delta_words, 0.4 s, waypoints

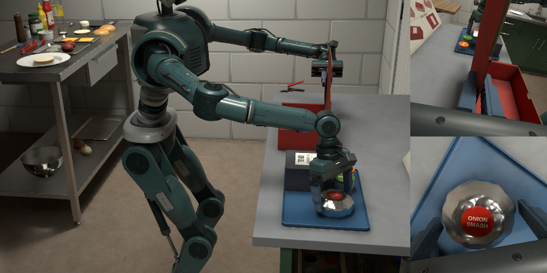R 313 721 1173, 11 98 -14, -79 0 -61, 110. L 406 583 1727, -20 25 -95, -98 0 21, 8. Base. Camera 757, -2 41 91, 100 4 0

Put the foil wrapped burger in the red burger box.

R right 1 down 6 near 1 tipaway 0 close 4 L right 1 down 3 away 1 tipaway 1 close 3 B500500500
